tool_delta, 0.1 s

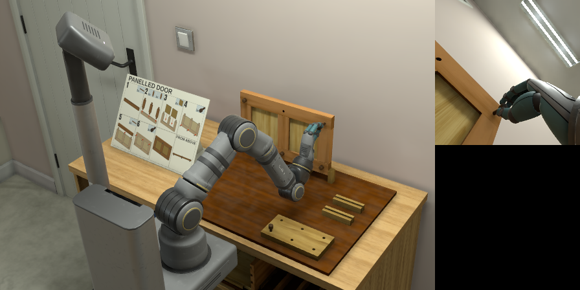R 252 1041 1684, 61 -8 79, -3 -100 -8, 5, tips 15 31 105, 20 50 105, 6 49 105. Base. Camera 1269, -3 54 84, 100 6 0

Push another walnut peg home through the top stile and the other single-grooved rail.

R501500502500500500502t500498500i500502500m500502500 B500500500
